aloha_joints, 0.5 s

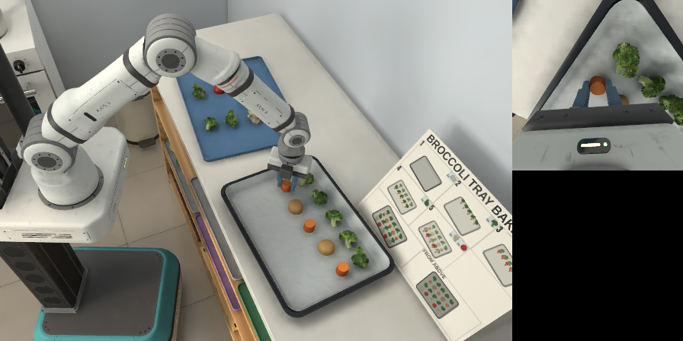R joints -6 44 94 1 41 -66, 637 60 27, 0 1 -100, 95 -32 0, 29. Torso joints 534. Base. Camera 514 -705 1030, 3 63 -78, 100 0 4
[-0.102, 0.774, 1.647, 0.010, 0.717, -1.150, 0.26, 0.534, 0.000, 0.000, 0.000]

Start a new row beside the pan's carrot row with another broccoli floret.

[-0.102, 0.781, 1.647, 0.010, 0.710, -1.151, 0.40, 0.534, 0.000, 0.000, 0.000]
